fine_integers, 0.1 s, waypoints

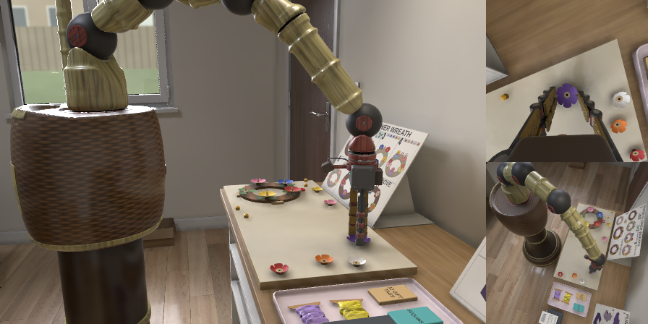R 587 -439 47, 1 0 -100, -56 -83 0, 47. Base. Camera -34 -1180 445, 38 90 -22, 92 -39 -2
58686,-43913,4651,-29997,9234,-80,4700,0,0,0

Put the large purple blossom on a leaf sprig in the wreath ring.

58686,-43913,5251,-30008,9235,-107,4625,-21,7,0
